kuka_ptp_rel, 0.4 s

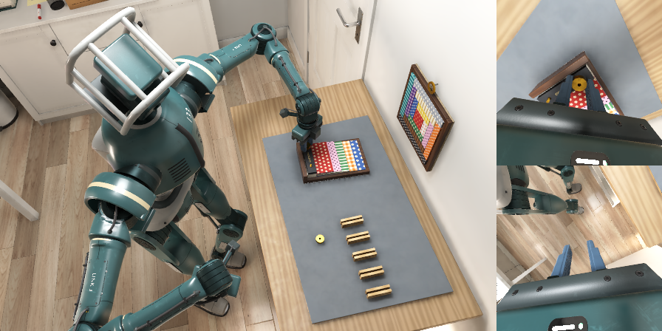R joints 70 77 -63 125 109 -100 -45, 301 -286 221, -23 18 -96, 97 10 -22, 30. L joints 68 69 -85 116 77 -81 -155, 383 306 82, -1 0 -100, 38 92 0, 25. Torso joints 462. Base. Camera 597 -540 1237, -27 50 -82, 94 33 -11

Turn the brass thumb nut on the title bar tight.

R: PTP_REL {A1 -0.03, A2 0.14, A3 0.00, A4 0.10, A5 0.01, A6 0.08, A7 -0.06}
L: PTP_REL {A1 -0.02, A2 0.07, A3 0.00, A4 0.18, A5 -0.11, A6 0.07, A7 0.17}
L: GRIP(40.3)
